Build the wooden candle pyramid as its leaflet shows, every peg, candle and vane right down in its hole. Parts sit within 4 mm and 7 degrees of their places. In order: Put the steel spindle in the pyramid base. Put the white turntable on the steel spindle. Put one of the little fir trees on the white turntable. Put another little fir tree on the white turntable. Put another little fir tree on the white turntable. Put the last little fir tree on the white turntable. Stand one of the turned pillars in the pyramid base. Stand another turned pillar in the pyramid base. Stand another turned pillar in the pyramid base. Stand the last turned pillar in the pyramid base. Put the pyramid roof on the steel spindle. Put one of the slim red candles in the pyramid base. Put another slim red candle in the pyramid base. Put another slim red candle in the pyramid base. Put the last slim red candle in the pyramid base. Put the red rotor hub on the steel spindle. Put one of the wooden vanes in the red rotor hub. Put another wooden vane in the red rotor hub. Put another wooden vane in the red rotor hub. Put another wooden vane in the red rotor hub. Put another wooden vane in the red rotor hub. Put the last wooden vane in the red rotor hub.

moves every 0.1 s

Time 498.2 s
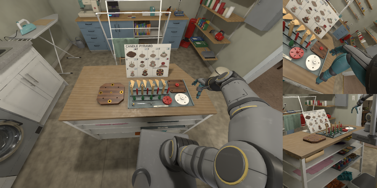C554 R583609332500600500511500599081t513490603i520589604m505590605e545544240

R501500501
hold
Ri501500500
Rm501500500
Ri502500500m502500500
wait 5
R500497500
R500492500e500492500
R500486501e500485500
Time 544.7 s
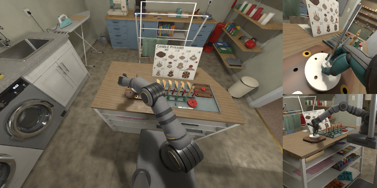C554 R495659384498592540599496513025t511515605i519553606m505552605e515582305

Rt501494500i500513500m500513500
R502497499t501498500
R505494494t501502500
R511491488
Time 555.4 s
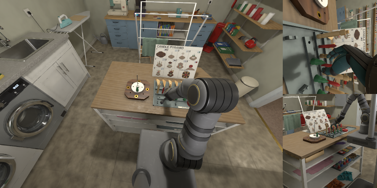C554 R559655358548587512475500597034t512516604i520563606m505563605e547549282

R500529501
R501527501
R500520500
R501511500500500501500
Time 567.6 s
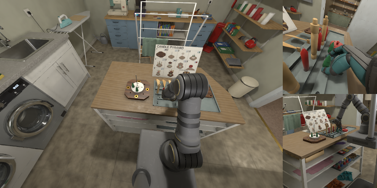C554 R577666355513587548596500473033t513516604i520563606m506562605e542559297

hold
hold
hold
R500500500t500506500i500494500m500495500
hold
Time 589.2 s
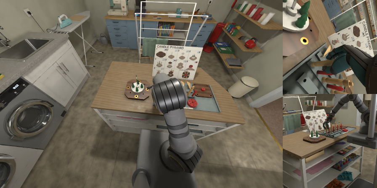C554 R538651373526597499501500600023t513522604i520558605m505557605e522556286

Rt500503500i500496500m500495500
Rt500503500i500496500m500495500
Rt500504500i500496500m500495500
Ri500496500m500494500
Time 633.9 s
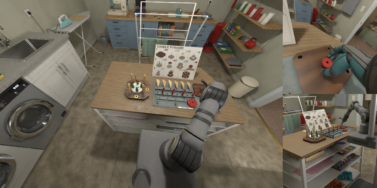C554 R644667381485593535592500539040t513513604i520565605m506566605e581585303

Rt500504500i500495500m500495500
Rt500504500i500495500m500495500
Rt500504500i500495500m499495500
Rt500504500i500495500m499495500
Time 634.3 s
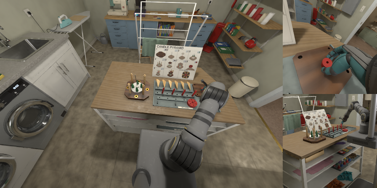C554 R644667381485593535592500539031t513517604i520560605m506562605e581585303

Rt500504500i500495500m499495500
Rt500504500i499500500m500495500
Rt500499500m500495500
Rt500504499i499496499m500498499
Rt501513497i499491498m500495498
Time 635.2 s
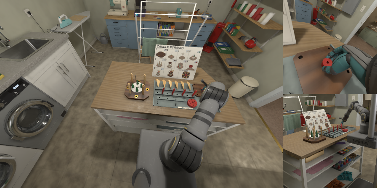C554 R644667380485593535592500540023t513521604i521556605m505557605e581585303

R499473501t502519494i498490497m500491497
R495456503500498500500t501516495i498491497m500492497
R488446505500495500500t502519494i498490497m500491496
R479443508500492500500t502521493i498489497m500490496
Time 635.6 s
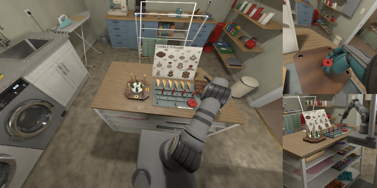C554 R642653381484593534591500542023t513521604i520556605m505557605e577577301

R468449513500489500500t502522493m500490496e480474493
R457456519500485500500e480478494
R447467523500482500500i498488496e483482495
R441476526500479500500
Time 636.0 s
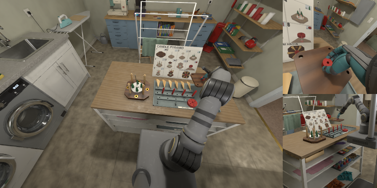C554 R627636387479593531582499557023t513521604i520556605m505557605e570568298

R436484527500478501500
R435487527500477501500
R433488525500477500500
R432488523500477500500
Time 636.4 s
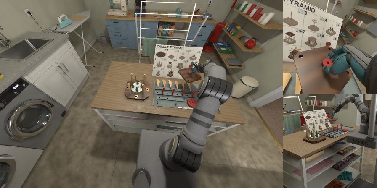C554 R605632396471593524565500576023t512521604i520555605m505557605e566565298

R431487519500477500500
R430487516500477501500
R430486512501477501500
R430486509500477501500
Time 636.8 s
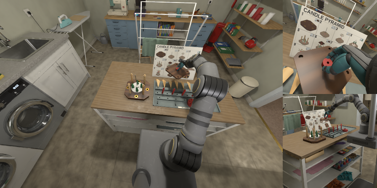C554 R575627403465593514535500594023t512521604i520555605m505557605e562565299

R430485505500477500500
R430485502500478500500
R429485499500478500500
R429484497500479501500
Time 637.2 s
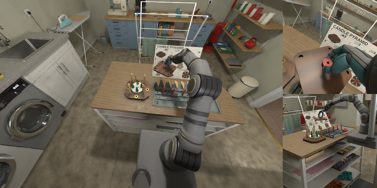C554 R551622404463593504510500599023t512521604i520555605m505557605e557564300

R429484496500479501500
R430484496500479501500
R431485496500479500500
R433485496500479501500
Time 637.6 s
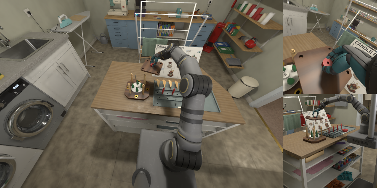C554 R524616403463593493482500598023t512521604i520555605m505557605e550566303

R444488496500483501500
R460490497500488501500
R477494499501493500500
R491496499
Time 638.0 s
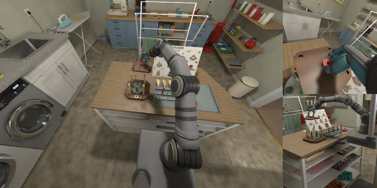C554 R503612401465593486461500592023t512521604i520555605m505557605e545571307

hold
R501498500500500501500
R501499500
hold
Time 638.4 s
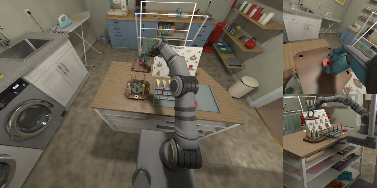C554 R502612401465592486461499592023t512521604i520555605m505557605e544571308

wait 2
R502498500
R502498499
R502498499
hold
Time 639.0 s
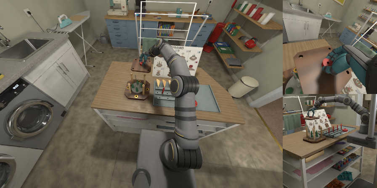C554 R503612401465592486461499592023t512521604i520555605m505557605e545571307

hold
R497500493
R491500485500499499500
R484501474
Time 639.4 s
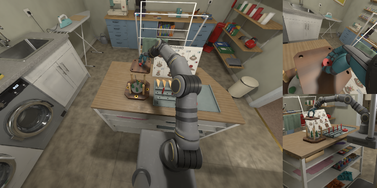C554 R501612398465593485460499592023t512521604i520555605m505557605e545568305

R479502466500499498500
R477503461501499498500
R477503462
R483506472500499499500
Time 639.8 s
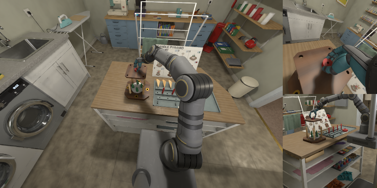C554 R492614384467593486459499591023t512521604i520555605m505557605e543558295

R490509483
R497510493
R500509498
R501508500
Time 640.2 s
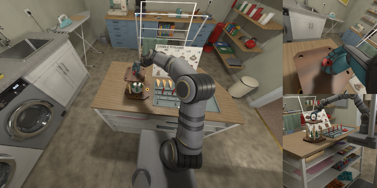C554 R490618381468594486459500591023t512521604i520555605m505557605e543556293

R501506500
R501503500
hold
hold
hold
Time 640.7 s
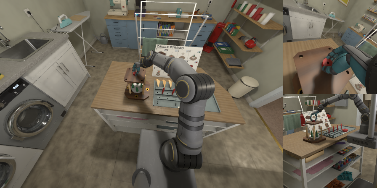C554 R490619381468594486459500591023t512521604i520555605m505557605e543556293

R501503500
R503507501
R505511504
R508512506
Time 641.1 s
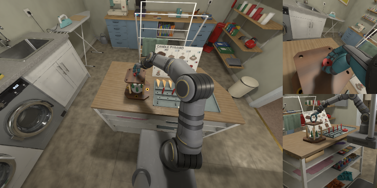C554 R491622382468594486459500591023t512521604i520555605m505557605e544557294

R509514507
R508514507
R505514504
R503512502
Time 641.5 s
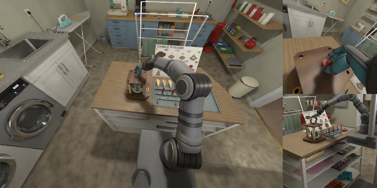C554 R493627384468594486459500591023t512521604i520555605m505557605e545560297

R502508500
hold
hold
hold
R501501500
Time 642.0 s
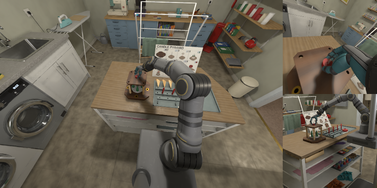C554 R493630384468594486459500591023t512521604i520555605m505557605e545560298

R500502500
R500504500
R500504500
R501505500
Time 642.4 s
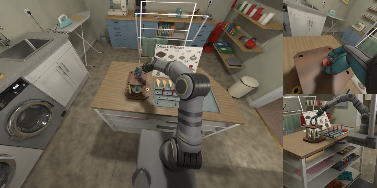C554 R493631384468594486459500591023t512521604i520555605m505557605e545561299

R501505500501500500500
R501505499
R501505499
R501503500
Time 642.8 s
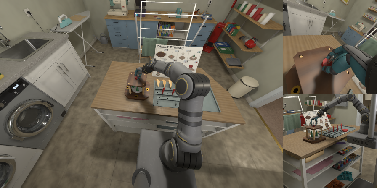C554 R493634384468594486459499591023t512521604i520555605m505557605e546561299

hold
R501500500
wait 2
Rt500512497i499495498m500495498
R501499500t500499500i500499500m500499500
Ri500501500m500501500
R501498500t500499500i500501500m500502500
R501497500t500499500i500502500m500502500
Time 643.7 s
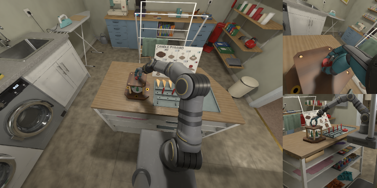C554 R493634384468594486459499591027t512518605i520557605m505558605e546561299

R501496500t500498500i500503500m500503500
R500496500t500492500i500510500m500508500
R500497500t500492500i500510500m500509500
R501497500
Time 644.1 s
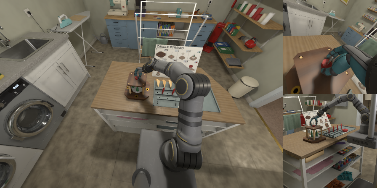C554 R493633384468594486459499591040t512513605i520566606m505566605e545561299

R502497500m501503500
R506494501
R513492501
R529491498499502502500
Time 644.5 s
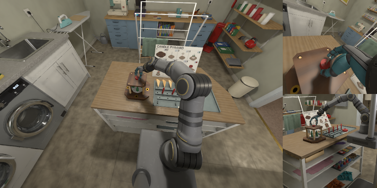C554 R495631384468594486459499591046t512510605i520568605m506568605e546560298

R544493494498505505500
R556499489497507507500
R561506486497508507500
R563512484497507506500
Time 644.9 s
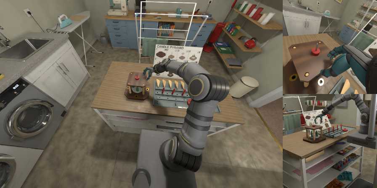C554 R514630381460591487466499594046t512510605i520568605m506568605e556557293

R563515484498505505500
R562517484498504505500e525501490
R560519484498504504500
R552523486498504503500
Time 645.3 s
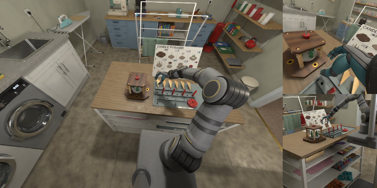C554 R537636375453588488473499596046t512510605i520568605m506568605e566557289

R543526488499503502500
R529524492
R518519495
R508510498
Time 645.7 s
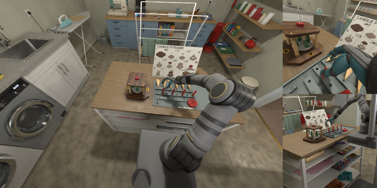C554 R549645372451587488475499597046t512510605i520568605m506568605e573561289

hold
R500500500
hold
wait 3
R500500501
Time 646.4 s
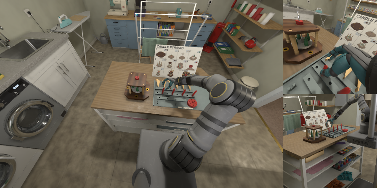C554 R550646371452587488475499597046t512510605i520568605m506568605e574562289

hold
hold
R500500500
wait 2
R500506500t501506500i500495500m500495500
R500513500
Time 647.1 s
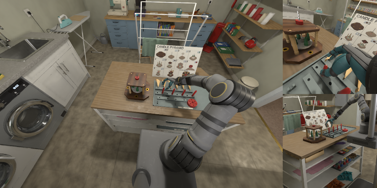C554 R550647372452587488475499597044t512511605i520568605m506568605e574562290

R500522501i500495500m500495500
R501527501499500500500t500505500i500495500m500495500
R500525501t500501500i500498500m500498500
R500519500t500506499i500497499m500498499
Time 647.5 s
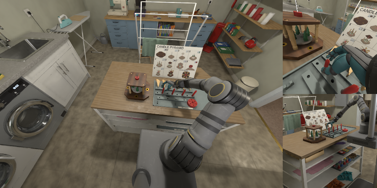C554 R550656372451586487475500597032t513517605i520561605m506561605e577567293

R500510500t500501500i500498500m500498500
Rt500505499i500497500
Rt501512497i499493499m500494499
Rt500502500i500499500m500499500
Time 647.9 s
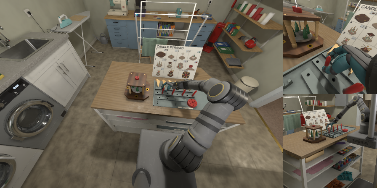C554 R550659372451587487475500597026t513520604i520559605m506559605e578569294

Rt499496501i500502500m500501500
R501499500t499499502i500497501m500497501
Ri500496501
R501499500t500505500i500495500
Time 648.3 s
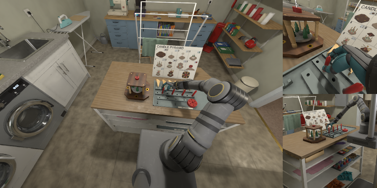C554 R550659372452587487475500597022t513522605i520556606m506557605e578568294

Rt500506500i500493500m500495500
Rt500505500i500493500m500495500
Rt500505500i500494500m500495500
Rt500500499i500497499m500495500
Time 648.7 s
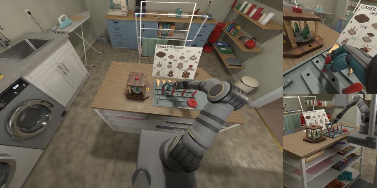C554 R550658372452587487475500597010t513527605i520549606m506550606e578568294

Rt500502499i500497499m500499500
Rt501507498i499495499m500498499
Rt501512497i499494498m500497498
R500496500
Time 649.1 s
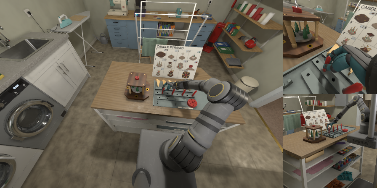C554 R550658372452587487475500597008t513527605i520548606m506549606e578568294

R500488500
R491482503500501500500t501509497
R474480508501504500500m499496498
R456481514500506501500
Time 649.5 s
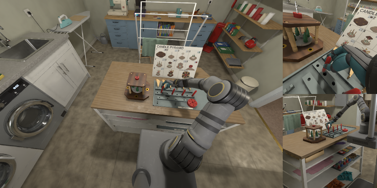C554 R546653373451587489477500597007t512528604i521547606m506549605e574565293

R444481518500506501500
R441485518500505501500
R443492516501504500500
R454501511501503500500
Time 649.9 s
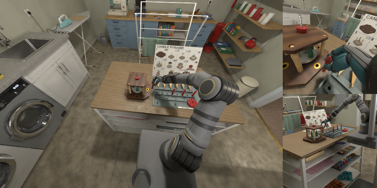C554 R527648379450586491483500599007t512528604i521547606m505549605e565562296

R469508507
R484509503
R494505501
R499501500
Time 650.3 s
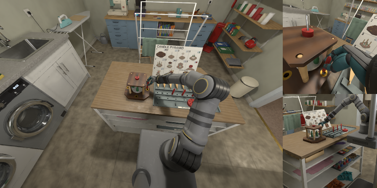C554 R516650381450586493485499599007t512528604i521547606m505549605e563565299

hold
hold
R500504501500500497500
R500508501500500495500
R500508501500500495500
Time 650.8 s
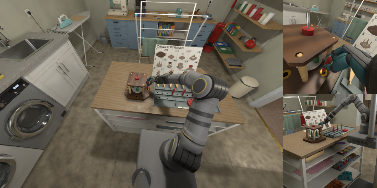C554 R516651382452587493485500599007t512528604i521547606m505549605e562565299

R501505500
R501504500
R501505500
R500508500
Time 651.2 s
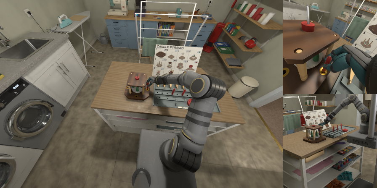C554 R516654382455589493485500599007t512528604i521547606m505549605e561565300

R500509500
R500508500
R501507500
hold
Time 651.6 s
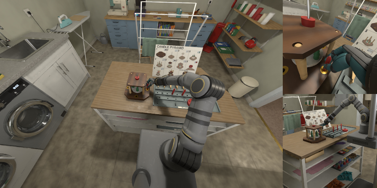C554 R516657382454589493485500599007t512528604i521547606m505549605e563568302

hold
hold
R500501500t501507498i499496499m500497499
Rt500502500i500499500m500499500
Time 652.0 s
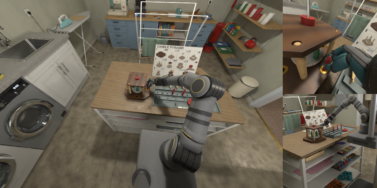C554 R516658382454589493485500599007t513528604i521547606m505549605e563568302

Rt500499500i500501500m500501500
Rt500499500i500501500m500501500
Rt500498500i500502500m500502500
Rt500498500i500503500m500503500
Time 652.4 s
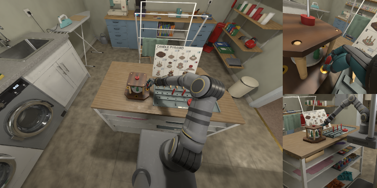C554 R516658382455589493485500599011t512526605i521549606m505551605e563568302

Rt500494500i500507500m500506500
Rt500493500i499510500m500508500
hold
hold
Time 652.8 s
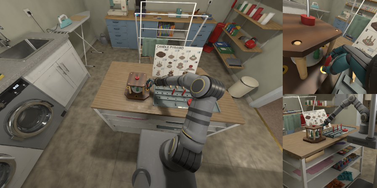C554 R516658382454589493485500599025t512520605i520558606m505558605e563568302

hold
hold
R502499500
R507494498
R516489496500500498500
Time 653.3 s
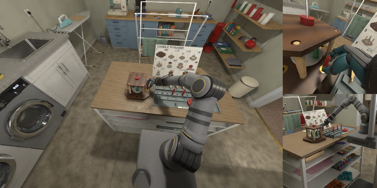C554 R518657381455589493485500599028t512519605i520560606m505559605e563568301

R532483492501499493500
R547482488502498486500
R559484485504497477500
R564486484505496471500
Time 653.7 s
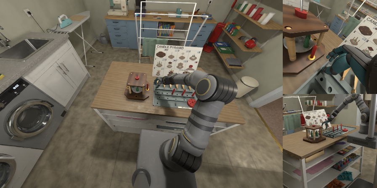C554 R536651377475597496482499598028t512519605i520560606m505559605e561559294

R566484484506495468500
R566481483507495468500
R563480484507496470500
R558484485506497474500
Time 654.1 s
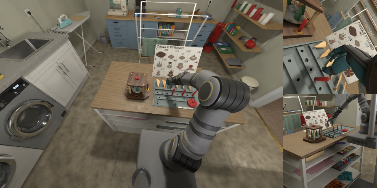C554 R561644371514599505477499597028t512519605i520560606m505559605e556551284

R542497489503498483500
R525509493501499492500
R511511498
hold
